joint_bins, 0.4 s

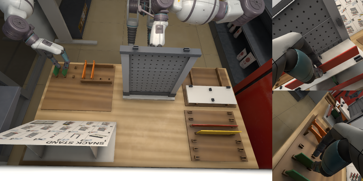R joints 45 77 -50 93 119 -60 -99, 571 -484 946, 26 4 -96, -2 100 3, 15, tips 21 40 153, 30 75 155, 6 76 154. L joints 73 38 -78 129 22 -94 82, 585 22 1059, 20 0 -98, -98 -1 -20, 0, tips 22 -48 153, 29 -67 154, 6 -68 154. Torso joints 557. Base. Camera 1081 -80 1639, -46 3 -89, -1 100 4

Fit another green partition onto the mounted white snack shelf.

127 127 128 127 128 129 127 33 128 128 128 128 128 128 128 128 128 127 127 127 125 129 128 126 0 128 128 128 128 128 128 128 128 128 128 128 128 128
